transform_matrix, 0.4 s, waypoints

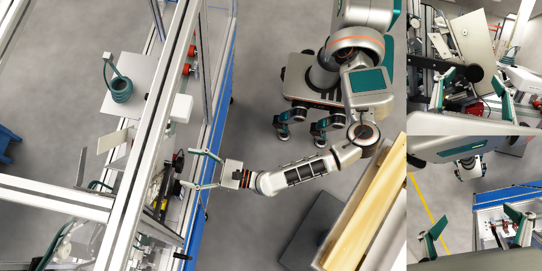R 343 7 1403, 0 0 -100, 0 100 0, 144. L 566 836 1201, 100 0 0, 0 -100 -1, 100. Camera 400 1112 2294, 12 -34 -93, -97 -22 -5
right matrix: -1.000 0.003 -0.001 0.343 0.003 1.000 0.003 0.007 0.001 0.003 -1.000 1.403; gripper: 0.144
left matrix: -0.002 -0.004 1.000 0.566 -0.007 -1.000 -0.004 0.836 1.000 -0.007 0.002 1.201; gripper: 0.100

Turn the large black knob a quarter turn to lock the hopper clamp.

right matrix: -1.000 0.003 0.000 0.343 0.003 1.000 0.003 0.007 0.000 0.003 -1.000 1.403
left matrix: -0.003 -0.005 1.000 0.478 -0.006 -1.000 -0.005 0.836 1.000 -0.006 0.003 1.201
